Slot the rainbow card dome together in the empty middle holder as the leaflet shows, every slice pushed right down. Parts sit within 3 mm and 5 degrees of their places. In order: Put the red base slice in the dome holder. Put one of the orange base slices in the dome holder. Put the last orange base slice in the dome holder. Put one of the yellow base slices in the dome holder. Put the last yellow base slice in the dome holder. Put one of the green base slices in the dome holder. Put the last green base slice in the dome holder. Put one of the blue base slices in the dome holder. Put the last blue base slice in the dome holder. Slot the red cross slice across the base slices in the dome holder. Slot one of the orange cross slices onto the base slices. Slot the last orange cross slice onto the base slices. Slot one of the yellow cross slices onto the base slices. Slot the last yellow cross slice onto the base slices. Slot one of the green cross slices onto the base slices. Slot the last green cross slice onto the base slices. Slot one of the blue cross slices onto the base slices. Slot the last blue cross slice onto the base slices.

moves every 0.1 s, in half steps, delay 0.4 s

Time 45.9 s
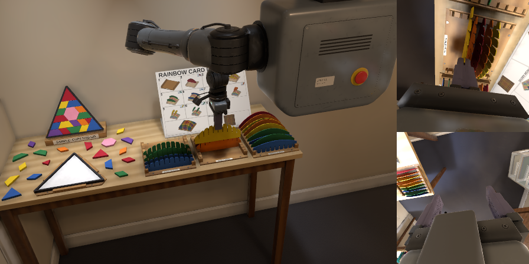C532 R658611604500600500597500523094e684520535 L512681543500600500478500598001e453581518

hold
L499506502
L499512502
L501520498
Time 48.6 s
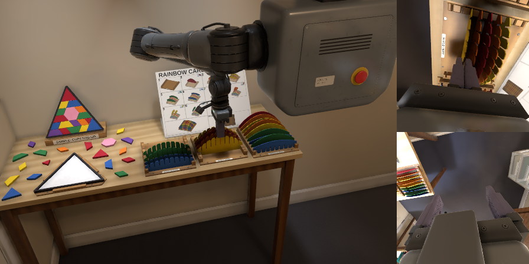C532 R658611604500600500597500523094e684520535 L514689543500600500478500598006e455585519

L383500496
L378502496
L377500495
L379502494
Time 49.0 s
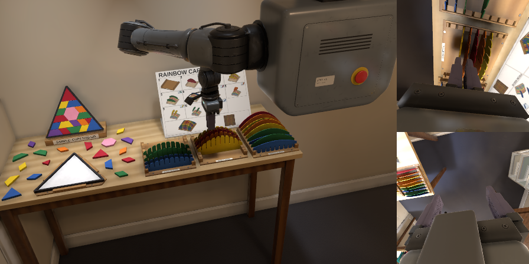C532 R658611604500600500597500523094e684520535 L502680543500600500478500598010e448578512

L395512495
L416524497e490500468
L446548499e498506495
L470566500
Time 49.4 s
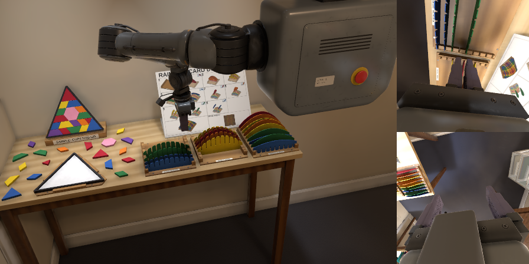C532 R658611604500600500597500523094e684520535 L475680542500600500478500598010e437576493

L489568499
L496558498
L500538500
L500518500
